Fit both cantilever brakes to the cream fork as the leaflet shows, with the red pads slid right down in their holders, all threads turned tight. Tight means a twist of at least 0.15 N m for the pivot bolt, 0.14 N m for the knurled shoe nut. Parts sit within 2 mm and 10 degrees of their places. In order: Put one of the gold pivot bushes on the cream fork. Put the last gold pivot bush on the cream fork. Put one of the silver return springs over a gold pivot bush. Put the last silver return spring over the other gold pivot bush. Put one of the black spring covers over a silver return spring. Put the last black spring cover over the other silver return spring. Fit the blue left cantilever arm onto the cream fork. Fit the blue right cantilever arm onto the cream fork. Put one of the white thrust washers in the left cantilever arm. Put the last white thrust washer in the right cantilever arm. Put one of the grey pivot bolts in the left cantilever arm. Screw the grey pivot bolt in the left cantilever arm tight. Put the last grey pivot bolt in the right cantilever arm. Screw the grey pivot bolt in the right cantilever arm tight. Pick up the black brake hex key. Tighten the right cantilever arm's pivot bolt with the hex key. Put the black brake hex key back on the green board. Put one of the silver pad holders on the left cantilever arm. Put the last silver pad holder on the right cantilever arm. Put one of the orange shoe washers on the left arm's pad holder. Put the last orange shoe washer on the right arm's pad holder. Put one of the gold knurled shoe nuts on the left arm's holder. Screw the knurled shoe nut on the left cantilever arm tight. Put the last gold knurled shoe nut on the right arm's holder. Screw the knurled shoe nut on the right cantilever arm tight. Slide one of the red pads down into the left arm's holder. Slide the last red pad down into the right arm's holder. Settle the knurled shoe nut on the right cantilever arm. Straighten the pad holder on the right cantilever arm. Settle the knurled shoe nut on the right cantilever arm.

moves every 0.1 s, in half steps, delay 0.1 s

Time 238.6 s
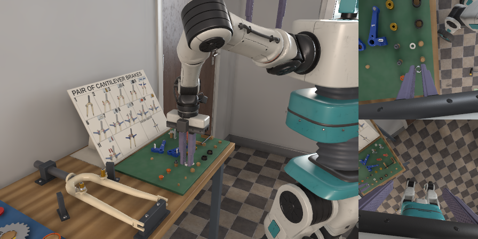C522 R581517520500600500594500534128e654464505 L505620441500600500589500454016e513508381

L382464461499480502500e511500488
L381468459500480500500e498508499
L380474461500482500500
L378478460499482502500
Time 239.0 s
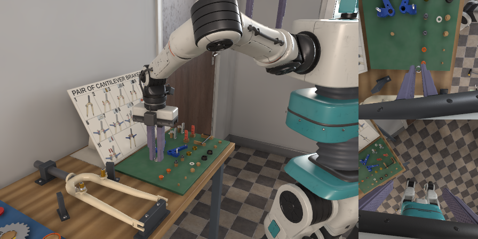C522 R581517520500600500594500534128e654464505 L476611432501600500595499469016e515509379

L381482459498482503500
L385486460499482504500
L407498468500486503500
L437510478499490502500
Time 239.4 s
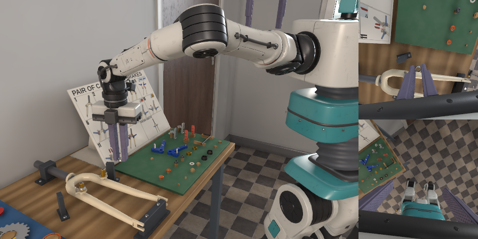C522 R581517520500600500594500534128e654464505 L454607424501600501598499481016e510513383

L467512488
L488506496498498503500
hold
hold
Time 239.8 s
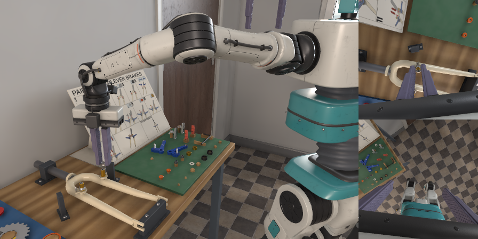C522 R581517520500600500594500534128e654464505 L445609422500600500599500486016e506516387

hold
L500502497
L499506492
L497506490
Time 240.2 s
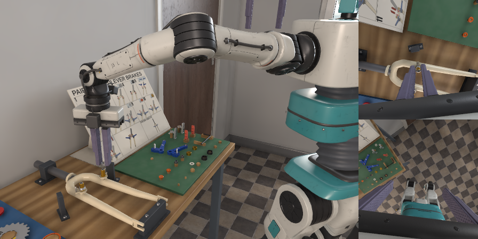C522 R581517520500600500594500534128e654464505 L445609421500600500599500486016e507516387

L499506492
L499508492
L499508492
L499506494
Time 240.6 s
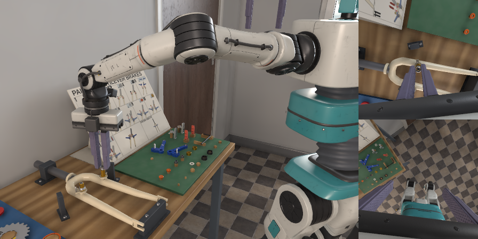C522 R581517520500600500594500534128e654464505 L444611419500600500599500486016e507516387

L500504497
L500504500
L500504500
L500506500
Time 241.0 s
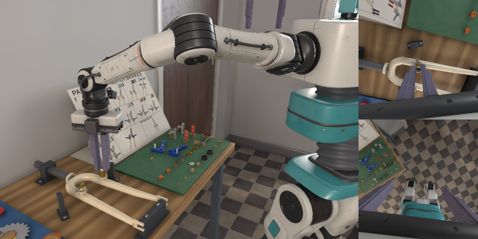C522 R581517520500600500594500534128e654464505 L444612418500600500599500486016e506516387

L500506500
L500506500
L500508500
L500510500
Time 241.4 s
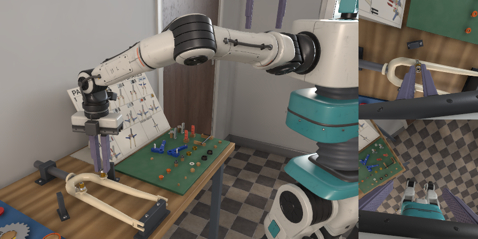C522 R581517520500600500594500534128e654464505 L444613418500600500599500486016e506516387

L500510500
L500510500
L500510500
L500510500
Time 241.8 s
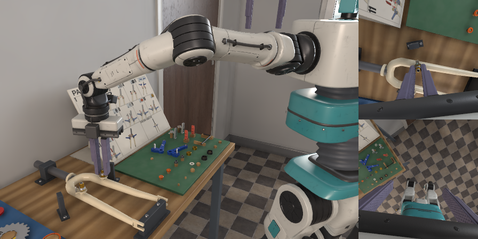C522 R581517520500600500594500534128e654464505 L444615418500600500599500486016e506517388

L500510500
L500508500
L500500500
hold
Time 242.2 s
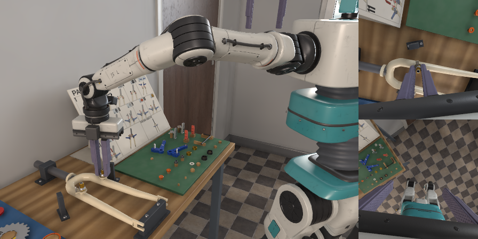C522 R582517520500600500594500534128e654464505 L444616418499600500599501486015e505517388

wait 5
L500502500
L500504500
L500506500
hold
L500508500
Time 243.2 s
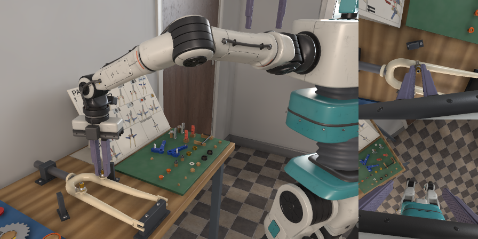C522 R582517520500600500594500534128e654464505 L444616418499600500599500486015e505517388

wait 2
L500492500
L500478500
L501466498
L502466501
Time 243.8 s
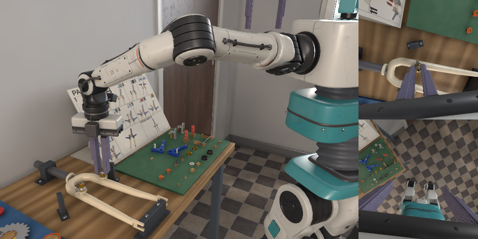C522 R581517520500600500594500534128e654464505 L444613418500600500599500486015e506517387

L502478511
L503490520
L502498514
hold
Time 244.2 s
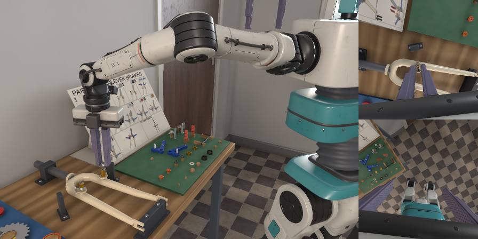C522 R581517520500600500594500534128e654464505 L445609421500600500599500486015e507515387

hold
hold
L500504497
L498506493
L499506492
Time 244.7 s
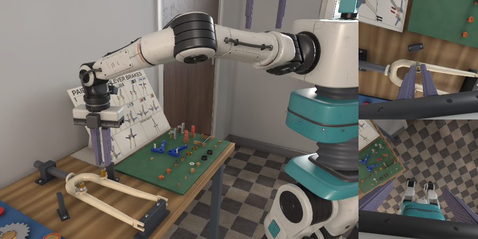C522 R581517520500600500594500534128e654464505 L445609421500600500599500486015e507515387

L499506492
L499506492
L499506492
L499506494
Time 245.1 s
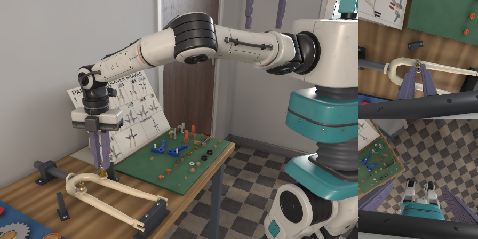C522 R581517520500600500594500534128e654464505 L444611419500600500599500486015e507516387

L500506500
hold
L500506500
L500508500
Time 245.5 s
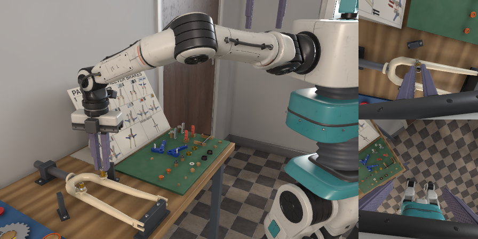C522 R581517520500600500594500534128e654464505 L444611419500600500599500486015e507516387

L500506500
L500506500
L500508500
L500510500
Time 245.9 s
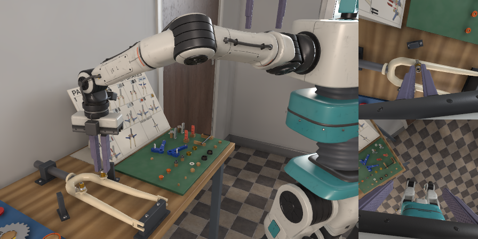C522 R581517520500600500594500534128e654464505 L444613418500600500599500486016e506516387

L500510500
L500510500
L500510500
L500510500
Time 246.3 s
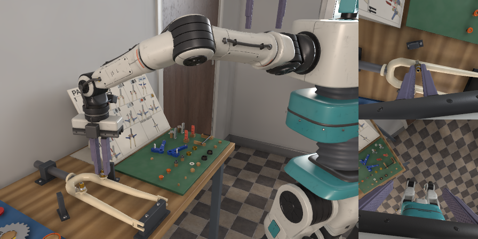C522 R581517520500600500594500534128e654464505 L444616418500600500599500486015e506517388

L500510500
hold
L500502500
hold
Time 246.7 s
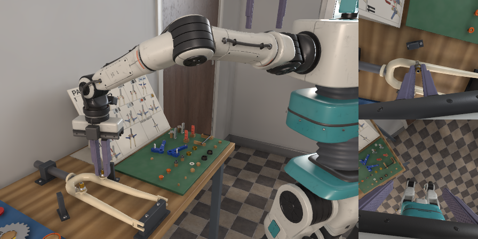C522 R582517520500600500594500534128e654464505 L444616418499600500599501486016e505517388

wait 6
L500504500
L500506500
L500508500
hold
hold
L500492500
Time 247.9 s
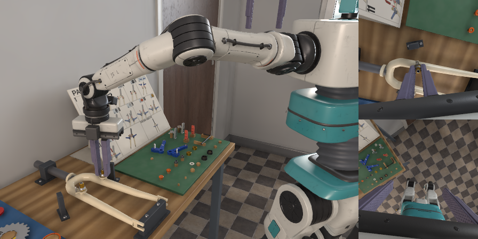C522 R582517520500600500594500534128e654464505 L444616418499600500599501486016e505517388

L500478500
L500466500
L502466501
L503478510
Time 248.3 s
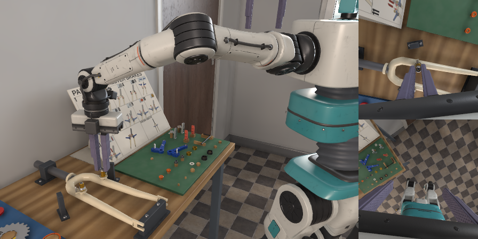C522 R581517520500600500594500534128e654464505 L444611419499600500599501486016e506516387

L501490518
L501498516
hold
hold
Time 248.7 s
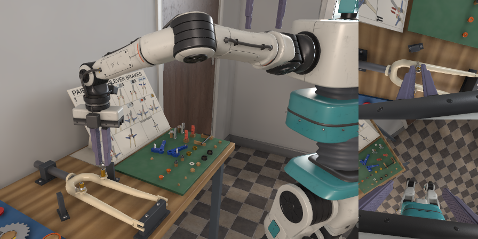C522 R581517520500600500594500534128e654464505 L445609421500600500599500486016e506515387

hold
L500502497
L499504494
L499506492
L499506492
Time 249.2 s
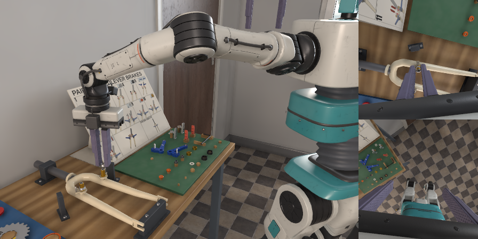C522 R581517520500600500594500534128e654464505 L444610420500600500599500486016e506515387

L499506492
L500508490
L499506492
L498504496
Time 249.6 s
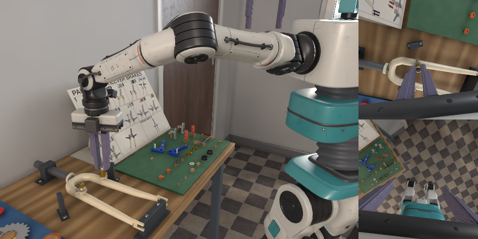C522 R581517520500600500594500534128e654464505 L444611418500600500599500486016e507516387

L500504500
L502506501
L500508500
L500500500
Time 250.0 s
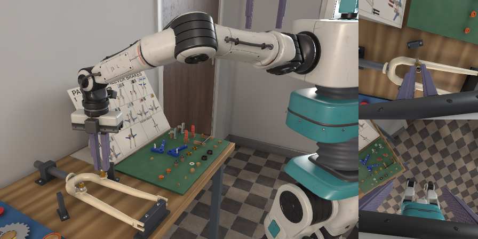C522 R582517520500600500594500534128e654464505 L444611418499600500599501486016e507516387

hold
hold
L500500500
hold
hold
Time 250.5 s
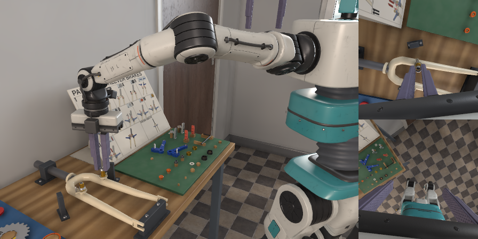C522 R581517520500600500594500534128e654464505 L444611418500600500599500486016e507516387

hold
L502500501
L502500501501500498500
L499500502
L497502500
hold
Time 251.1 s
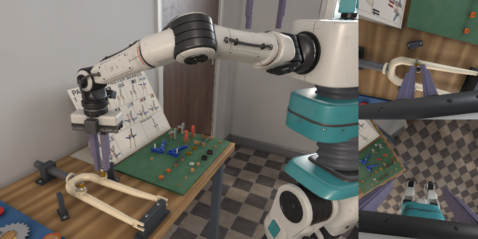C522 R581517520500600500594500534128e654464505 L444611418500600500599500486016e506516387

hold
L500500497
hold
L501500498
hold
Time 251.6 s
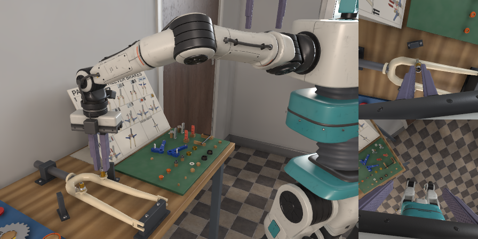C522 R581517520500600500594500534128e654464505 L444612418500600501599500486016e506516387

L503502500
hold
hold
L500502500
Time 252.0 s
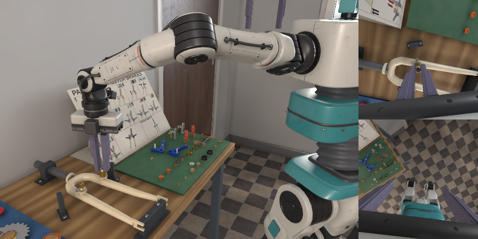C522 R581517520500600500594500534128e654464505 L444612418500600500599500486016e506516387

L498504499
L498508499
L500512500
L500512500
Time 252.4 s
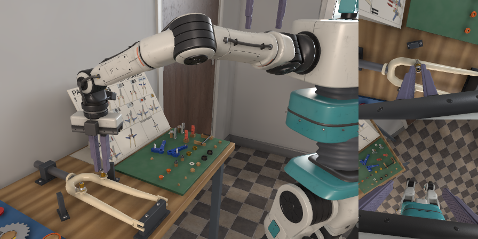C522 R581517520500600500594500534128e654464505 L444613418500600501599500486016e506516387

L500512500
L500512500
L500512500
L500512500
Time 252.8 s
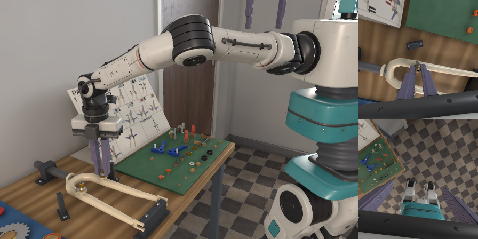C522 R581517520500600500594500534128e654464505 L444616418500600500599500486016e505517388

L498508499
hold
hold
L498492499
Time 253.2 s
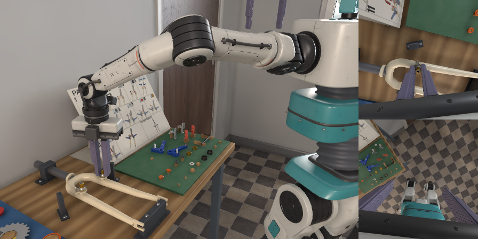C522 R582517520500600500594500534128e654464505 L444616418500600501599500486016e505517388

L498476499
L500466500
L502466501
L502478511
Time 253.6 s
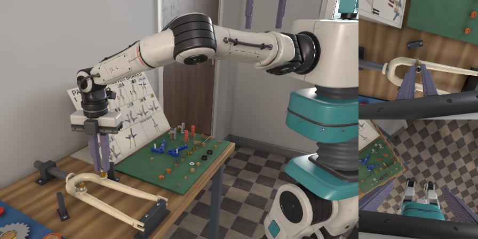C522 R581517520500600500594500534128e654464505 L444610418500600500599500486016e507515387

L503490520
L504498515
hold
L499500502
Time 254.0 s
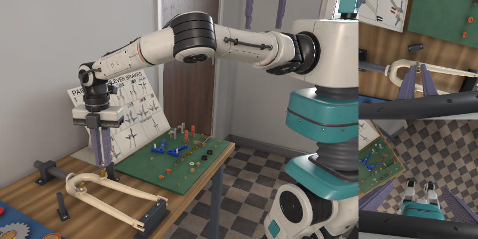C522 R581517520500600500594500534128e654464505 L445609421500600500599500486016e506515387

hold
L500500500
L500502497
L499506492
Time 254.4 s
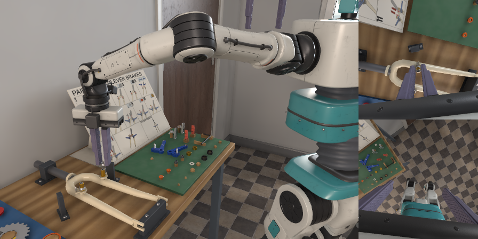C522 R581517520500600500594500534128e654464505 L445609421500600500599500486016e506515387

L499508492
L499506492
L497506490
L497506490
